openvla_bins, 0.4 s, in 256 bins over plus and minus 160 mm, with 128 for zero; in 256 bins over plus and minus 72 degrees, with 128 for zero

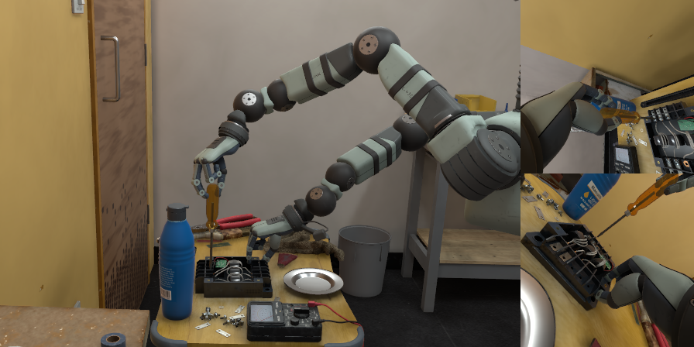R -11 198 1338, -34 92 21, -93 -30 -22, 7, tips 13 25 104, 13 51 106, 6 38 53, -9 36 46. L -102 39 1220, 5 100 7, 83 -8 55, 16, tips 13 -24 104, 20 -51 105, 5 -55 105, -9 -36 47. Camera 566, 3 -97 -26

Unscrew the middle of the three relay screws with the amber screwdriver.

128 128 128 128 128 128 0 128 128 128 128 128 128 128 128 128 128 128 128 133 129 126 126 213 150 2 127 128 128 128 128 128 128 128 128 128 128 128
